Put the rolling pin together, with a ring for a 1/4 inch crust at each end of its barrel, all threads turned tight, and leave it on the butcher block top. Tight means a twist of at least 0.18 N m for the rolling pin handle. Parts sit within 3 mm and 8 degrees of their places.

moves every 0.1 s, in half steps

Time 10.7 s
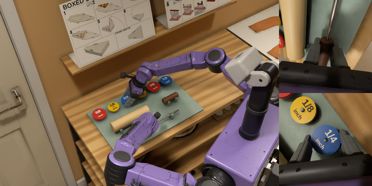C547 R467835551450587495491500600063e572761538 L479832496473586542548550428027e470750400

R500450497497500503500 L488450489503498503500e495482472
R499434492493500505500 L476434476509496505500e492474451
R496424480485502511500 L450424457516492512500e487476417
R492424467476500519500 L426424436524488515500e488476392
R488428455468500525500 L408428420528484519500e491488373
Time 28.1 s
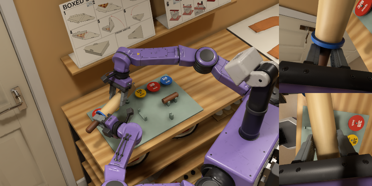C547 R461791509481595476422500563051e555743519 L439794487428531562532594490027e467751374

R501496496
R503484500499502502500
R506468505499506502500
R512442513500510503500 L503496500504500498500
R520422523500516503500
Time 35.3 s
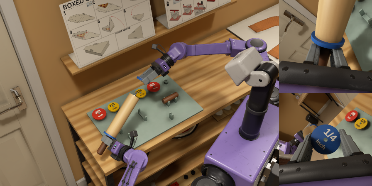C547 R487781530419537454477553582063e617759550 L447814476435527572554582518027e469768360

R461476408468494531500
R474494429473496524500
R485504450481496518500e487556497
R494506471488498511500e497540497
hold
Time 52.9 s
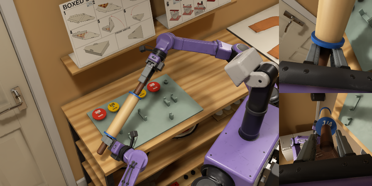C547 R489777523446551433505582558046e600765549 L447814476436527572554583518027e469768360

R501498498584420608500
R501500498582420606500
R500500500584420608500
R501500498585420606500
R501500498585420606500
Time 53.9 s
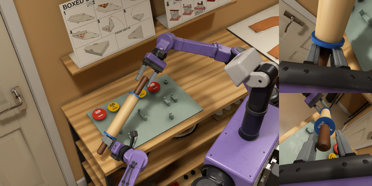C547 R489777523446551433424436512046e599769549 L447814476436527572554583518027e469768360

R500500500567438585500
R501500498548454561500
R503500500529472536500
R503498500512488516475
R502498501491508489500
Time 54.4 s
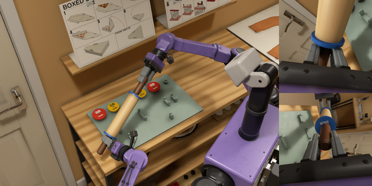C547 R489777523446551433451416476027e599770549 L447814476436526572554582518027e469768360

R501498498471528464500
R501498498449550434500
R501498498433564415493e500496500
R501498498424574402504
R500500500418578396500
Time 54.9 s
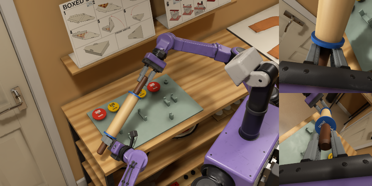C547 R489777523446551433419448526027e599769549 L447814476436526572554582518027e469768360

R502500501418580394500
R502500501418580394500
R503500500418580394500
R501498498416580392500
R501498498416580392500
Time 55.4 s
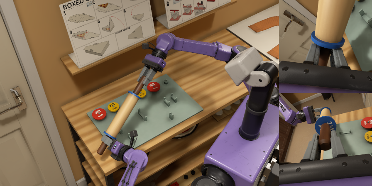C547 R489777523446550432434525571027e600767549 L447814476435527572554582518027e469768360

R500498500416580392500
R502500501416580392500
R502498501416580392500
R503498500416578392500e500494500
R503498500416578392500
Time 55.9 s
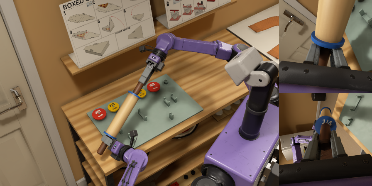C547 R489777523446550432521586547027e600765549 L447814476435527571554582518027e469768360

R503498500416578392500
R503500500416578392500 L501498498
R503498500416578392500
R503498500416578392500
R503498500416578392500
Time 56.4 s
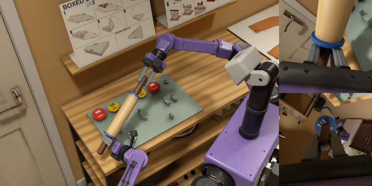C547 R489777523446550432578560482027e601763549 L447814476435527571554582518027e469767361

R502498501416578392500
R502498501415578391500
R502498501415578391500
R503498500416578392500
R503498500418578394500
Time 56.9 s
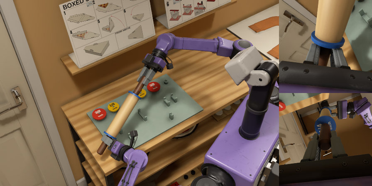C547 R488777523445550433560468427027e601759550 L447814476436527572554582518027e469767361

R503498500425570403500
R503498500436560418500
R502498501456540443500
R502498501475522468500
hold
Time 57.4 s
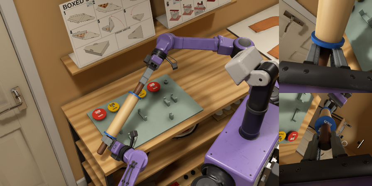C547 R488777523446550433513426434027e602756549 L447814476436527572554582518027e469767360

R503498500
hold
hold
R503498500515484519519
R503498500534468540500
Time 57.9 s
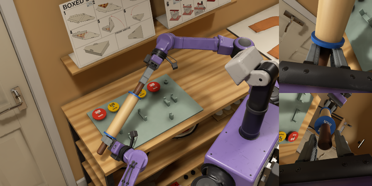C547 R489777523446550433517428433046e602756549 L447814476436527572554582518027e469767360

R503498500553450567500
R501500498568436586500e497520500
R501500498577428597500
R501500498582422604500
R501498498584420605500
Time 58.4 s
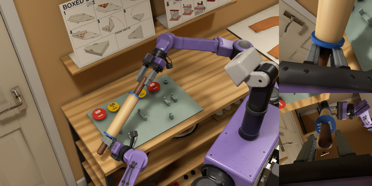C547 R489777523446550433569480430046e601759550 L447814476436527572554583518027e469768360

R501500498584420608500
R501498498584420608500
R501500498584420608500
R501500498584420608500
R501500498584422608500
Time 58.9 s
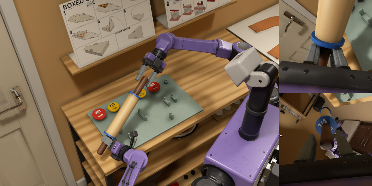C547 R489777523446550432577563486046e601762549 L447814476436527572554583518027e469768360

R501500498584422608500
R503498500585422606500
R503500500585420606500
R500498500585420606500
R500500500584420608500
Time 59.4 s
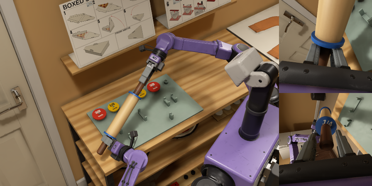C547 R489777523447551432499580560046e600765549 L447814476436527572554583518027e469768360

R500498500584420608500
R503500500582420606500
R501498498585420606500
R501500498585420606500
R501498498584420608500
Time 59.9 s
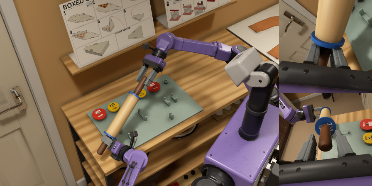C547 R489777523446551433427512567046e600767549 L447814476436527572554583518027e469768360

R501498498584420608500
R500500500584420608500
R500500500585420606500e495520496
R501500498582422604500
R501498498574430594500
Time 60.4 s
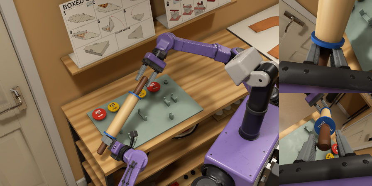C547 R489777523446551433427432508046e599770549 L447814476436526572554583518027e469768360

R501500498563440579500
R502498501544458557500
R502500501523478528475
R502498501495504496500
R501500498472526465500
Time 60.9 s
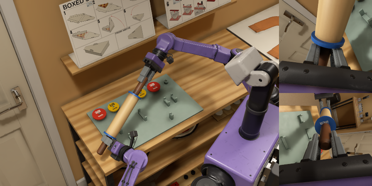C547 R489777523446551433448417479027e599771549 L447814476436527572554582518027e469768360

R501498498449548434500
R501498498432564414500
R501498498424574402493
R501500498418578396504
R501500498418580394500
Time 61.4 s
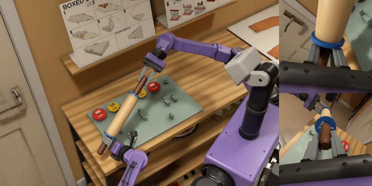C547 R489777523446551433416464540027e599769549 L447814476436527572554582518027e469768360

R501500498418580394500
R501498498418580394500
R501498498418580394500
R501500498416580392500
R501498498416580392500
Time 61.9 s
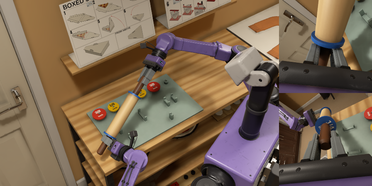C547 R489777523446551432454549574027e600767549 L447814476436527572554582518027e469768360

R500500500416580392500
R502500501416580392500
R502500501416580392500
R503500500416580392500
R501498498418580394500e502490501
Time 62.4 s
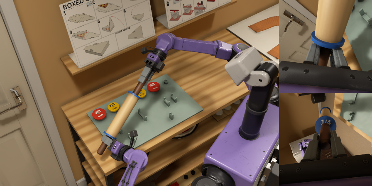C547 R489777523446550432529587540027e600764549 L447814476435527571554582518027e469768360

R501498498416578392500
R501498498416578392500
R500498500416578392500
R503498500416578392500
R503500500416578392500
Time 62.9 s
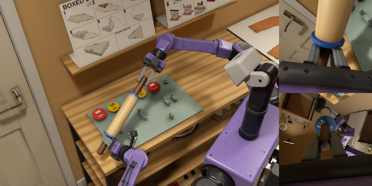C547 R489777523446550432584538461027e601762550 L447814476435527571554582518027e469768360

R503498500416580392500
R501500498416578392500
R501498498416578392500
R500500500418578394500e500488500
R503498500425570403500
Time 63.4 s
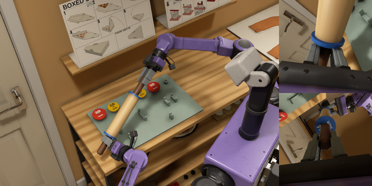C547 R488777523445550433547452426027e602759550 L447814476436527572554582518027e469768360

R503500500436560418500
R503500500456540443500
hold
hold
hold
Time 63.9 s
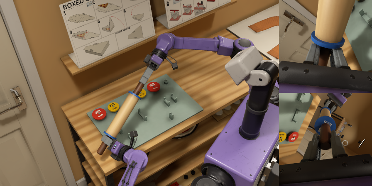C547 R489777523445550433513426434027e602758550 L447814476436527572554582518027e469767360

hold
hold
R503498500515486519519
R503498500532470539500
R503500500554450566500
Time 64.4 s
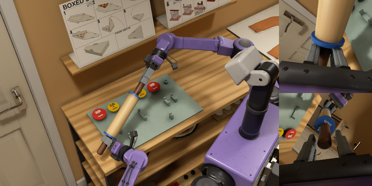C547 R489777523446550433526434430046e602758550 L447814476436527572554583518027e469767360

R501500498567436585500
R501500498577426597500
R501500498582422604500
R501498498584420605500
R501500498584420608500
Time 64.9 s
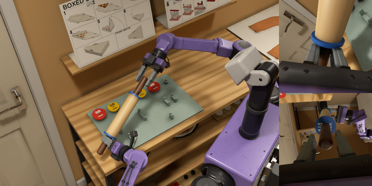C547 R489777523446550432581507441046e601760550 L447814476436527572554583518027e469767360

R501498498584420608500
R501500498584420608500
R500500500584422608500
R500498500584422608500
R501500498585420606500
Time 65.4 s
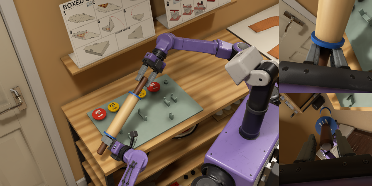C547 R489777523446550432562578508046e601763549 L447814476436527572554583518027e469767360

R501498498585420606500
R503500500585420606500
R502500501584420608500e496518499
R502500501584420608500
R501498498582420606500
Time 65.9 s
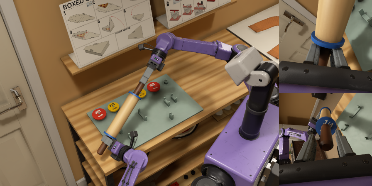C547 R489777523447551432482571568046e600766549 L447814476436527572554583518027e469768360

R501498498582420606500
R501498498584420608500
R501500498584420608500
R501500498584420608500
R501500498585420606500
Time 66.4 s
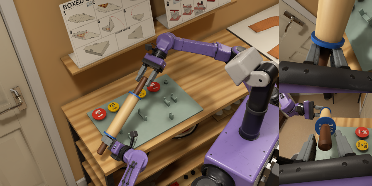C547 R489777523446551433420494559046e600768549 L447814476436527572554583518027e469768360

R501498498585420606500
R500498500585420606500
R501498498581422605500
R500498500573430596500
R500500500562440581500
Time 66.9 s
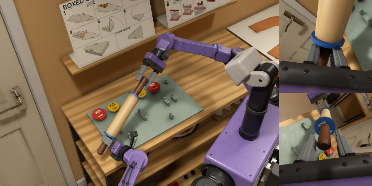C547 R489777523446551433435424495046e599769549 L447814476436527572554583518027e469768360

R500500500545458555500
R501500498525478530475
R501498498497504495500
R503498500472528465500
R503498500447548436500
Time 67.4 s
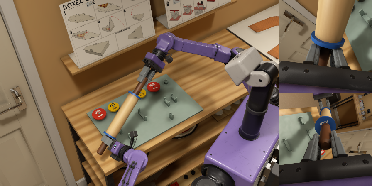C547 R489777523446551433441420487027e599770549 L447814476436526572554582518027e469768360

R503498500432564414500e500498500
R501500498423574403493
R501498498418578396504
R501500498418580394500
R500498500418580394500
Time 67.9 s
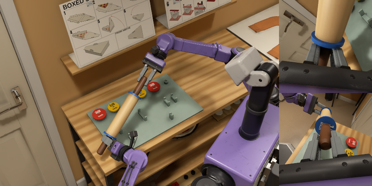C547 R489777523446551433417481552027e599769549 L447814476436526572554582518027e469768360

R502498501418580394500
R502500501416580392500
R503500500416580392500
R503498500416580392500
R503498500418580394500
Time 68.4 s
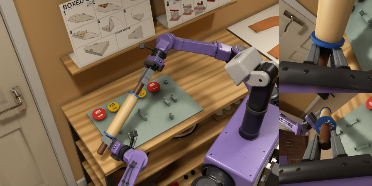C547 R489777523446550432469563571027e600767549 L447814476436527572554582518027e469768360

R503498500416580392500
R502498501416580392500
R502498501416580392500
R502498501416578392500e500492500
R502498501416578392500
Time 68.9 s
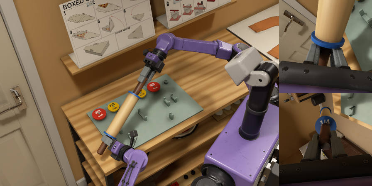C547 R489777523446550432552583519027e601764549 L447814476435527572554582518027e469768360

R503498500416578392500
R503500500417578391500 L501498498503500500500
R503498500417578391500
R503498500416578392500
R503498500416578392500
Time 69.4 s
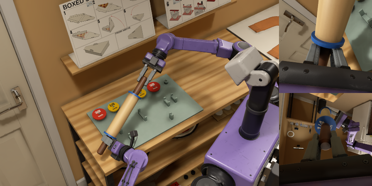C547 R489777523446550432583521448027e601762550 L447814476435527572554582518027e469767361

R503500500416578392500
R503498500416578392500
R503498500418578394500
R503498500425570403500
R503498500436560418500
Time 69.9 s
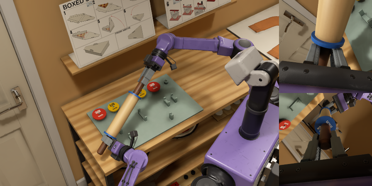C547 R489777523445550433534440428027e602758550 L447814476436526572554582518027e469767360

R503500500456540443500
R503498500475522468500
hold
hold
R503498500
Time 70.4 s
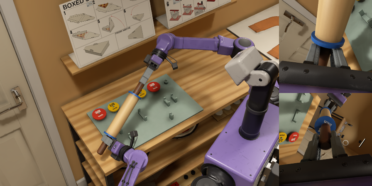C547 R489777523445550433512425435027e602757550 L447814476436526572554582518027e469767360

hold
R503498500503496503519
R503498500515484519500
R503498500532470539500
R501500498553450564500e497520500
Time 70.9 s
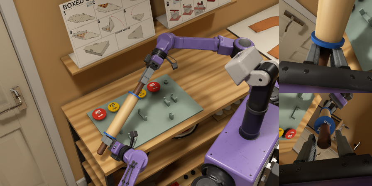C547 R489777523446550433526434430046e602757550 L447814476435527571554583518027e469767360

R501500498567436585500
R501500498576426598500
R500500500582422604500
R501498498584422608500
R501500498584422608500
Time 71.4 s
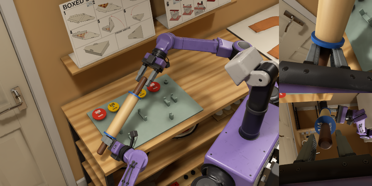C547 R489777523446550432581507441046e601761550 L447814476435527571554582518027e469768360

R501500498584420608500
R501500498585420606500
R501498498585420606500
R501498498585422606500
R501500498584420608500
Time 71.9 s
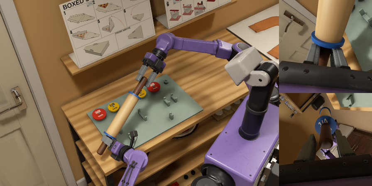C547 R489777523446551432562578509046e600763549 L447814476435526571554582518027e469768360

R500498500584420608500
R502500501584420608500
R502500501584420608500
R503500500584420608500
R501498498584420605500
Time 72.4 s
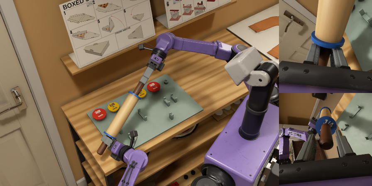C547 R489777523447551432482571568046e600765549 L447814476435526571554582518027e469768360

R501500498584420605500
R500498500584420608500
R501500498584420608500
R501500498584420608500
R501498498584420608500e497520497
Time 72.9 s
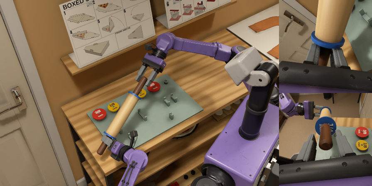C547 R489777523446551433420494559046e600767549 L447814476435526571554582518027e469768360

R501498498584420608500
R501498498584420608500
R500498500582422604500
R500500500574430594500
R500498500563440579500
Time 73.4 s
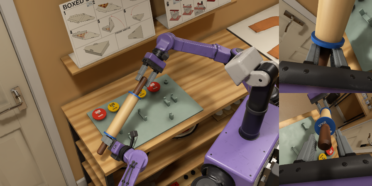C547 R489777523446551433435424495046e599770549 L447814476435526572554582518027e469768360

R501500498545458555500
R503500500523478528475
R503500500495504496500
R503498500472528465500
R501498498447550436500
